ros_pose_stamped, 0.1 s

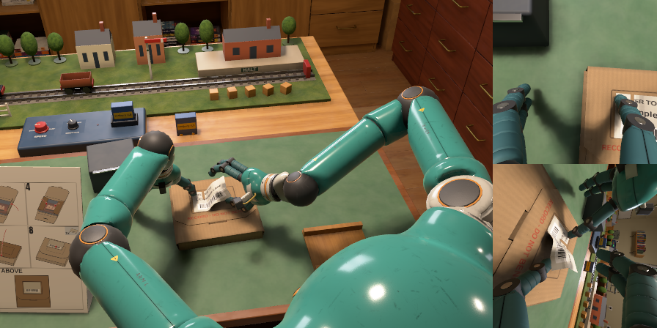R 581 -121 83, 86 21 -46, 44 11 89, 64, tips 0 -41 145, 12 40 146, -12 40 146. L 677 -12 42, 33 -18 -93, -45 -89 1, 126, tips 0 70 147, 12 -74 147, -12 -74 147. Base. Camera -163 404 920, 60 -48 -65, -63 -78 0
right_pose: {position: {x: 0.5812, y: -0.1211, z: 0.0827}, orientation: {x: 0.528, y: 0.670, z: 0.410, w: 0.322}}
right_gripper: {position: 0.0639}
right_thumb: {thumb_x: 0.0000, thumb_y: -0.0414, thumb_z: 0.1453}
right_index: {index_x: 0.0115, index_y: 0.0395, index_z: 0.1462}
right_middle: {middle_x: -0.0115, middle_y: 0.0396, middle_z: 0.1463}
left_pose: {position: {x: 0.6774, y: -0.0117, z: 0.0424}, orientation: {x: 0.955, y: -0.224, z: 0.186, w: 0.049}}
left_gripper: {position: 0.1261}
left_thumb: {thumb_x: 0.0000, thumb_y: 0.0698, thumb_z: 0.1473}
left_index: {index_x: 0.0115, index_y: -0.0736, index_z: 0.1467}
left_middle: {middle_x: -0.0115, middle_y: -0.0742, middle_z: 0.1468}
base: {forward: 0.0000, left: 0.0000, turn_left: 0.000}

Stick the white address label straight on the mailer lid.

right_pose: {position: {x: 0.5810, y: -0.1210, z: 0.0824}, orientation: {x: 0.528, y: 0.670, z: 0.410, w: 0.322}}
right_gripper: {position: 0.0646}
right_thumb: {thumb_x: 0.0000, thumb_y: -0.0408, thumb_z: 0.1459}
right_index: {index_x: 0.0115, index_y: 0.0399, index_z: 0.1462}
right_middle: {middle_x: -0.0115, middle_y: 0.0400, middle_z: 0.1463}
left_pose: {position: {x: 0.6785, y: -0.0114, z: 0.0474}, orientation: {x: 0.955, y: -0.224, z: 0.187, w: 0.043}}
left_gripper: {position: 0.1239}
left_thumb: {thumb_x: 0.0000, thumb_y: 0.0678, thumb_z: 0.1483}
left_index: {index_x: 0.0115, index_y: -0.0730, index_z: 0.1464}
left_middle: {middle_x: -0.0115, middle_y: -0.0733, middle_z: 0.1466}
base: {forward: 0.0000, left: -0.0001, turn_left: 0.000}
